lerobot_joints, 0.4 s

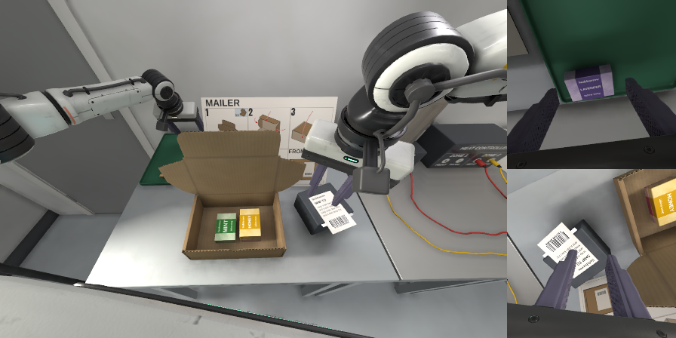R joints 124 32 -107 122 -72 79 -74, 366 -109 1062, 13 -5 -99, 35 94 0, 40. L joints 88 44 -96 71 74 -63 43, 671 349 947, 42 8 -90, -19 98 0, 92. Torso joints 404. Base. Head 9 49. Camera 148 11 1370, 65 10 -75, 15 -99 0
{"right_j1.pos": 124.0, "right_j2.pos": 31.5, "right_j3.pos": -106.9, "right_j4.pos": 122.4, "right_j5.pos": -72.4, "right_j6.pos": 79.1, "right_j7.pos": -74.5, "right_grip.pos": 31, "left_j1.pos": 88.3, "left_j2.pos": 44.1, "left_j3.pos": -96.3, "left_j4.pos": 70.8, "left_j5.pos": 74.0, "left_j6.pos": -62.9, "left_j7.pos": 42.5, "left_grip.pos": 72, "t1.pos": 404.0, "forward.pos": 0.0, "left.pos": 0.0, "turn_left.pos": 0.0, "pan.pos": 8.6, "tilt.pos": 48.8}

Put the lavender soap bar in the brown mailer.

{"right_j1.pos": 123.9, "right_j2.pos": 31.6, "right_j3.pos": -106.9, "right_j4.pos": 122.4, "right_j5.pos": -72.4, "right_j6.pos": 79.1, "right_j7.pos": -74.6, "right_grip.pos": 31, "left_j1.pos": 87.7, "left_j2.pos": 41.0, "left_j3.pos": -96.0, "left_j4.pos": 66.3, "left_j5.pos": 73.5, "left_j6.pos": -62.7, "left_j7.pos": 43.9, "left_grip.pos": 72, "t1.pos": 404.0, "forward.pos": 0.0, "left.pos": 0.0, "turn_left.pos": 0.0, "pan.pos": 8.6, "tilt.pos": 48.8}
